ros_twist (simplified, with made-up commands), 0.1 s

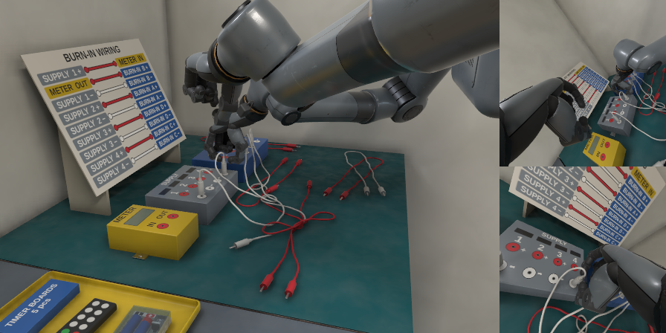R 575 -145 76, 3 1 -100, 94 -35 3, 5, tips 17 31 107, 25 61 109, 6 44 74, -13 40 66. L 502 119 260, 30 -33 -90, -63 64 -45, 7, tips 17 -30 108, 25 -63 109, 6 -44 75, -13 -40 66. Base. Camera 252 762 424, 26 -90 -35, -96 -28 0

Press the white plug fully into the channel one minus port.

right_twist: {linear: {x: 0.028, y: 0.009, z: 0.001}, angular: {x: 0.00, y: 0.00, z: 0.00}}
right_gripper: {position: 0.000}
right_thumb: {thumb_x: 0.000, thumb_y: 0.000, thumb_z: 0.000}
right_index: {index_x: 0.000, index_y: 0.000, index_z: 0.000}
right_middle: {middle_x: 0.000, middle_y: 0.000, middle_z: 0.000}
right_ring: {ring_x: 0.000, ring_y: 0.000, ring_z: 0.000}
left_twist: {linear: {x: 0.000, y: 0.000, z: 0.000}, angular: {x: 0.00, y: 0.00, z: 0.00}}
left_gripper: {position: 0.007}
left_thumb: {thumb_x: 0.000, thumb_y: 0.000, thumb_z: 0.000}
left_index: {index_x: 0.000, index_y: 0.000, index_z: 0.000}
left_middle: {middle_x: 0.000, middle_y: 0.000, middle_z: 0.000}
left_ring: {ring_x: 0.000, ring_y: 0.000, ring_z: 0.000}
cmd_vel: {linear: {x: 0.000, y: 0.000}, angular: {z: 0.00}}
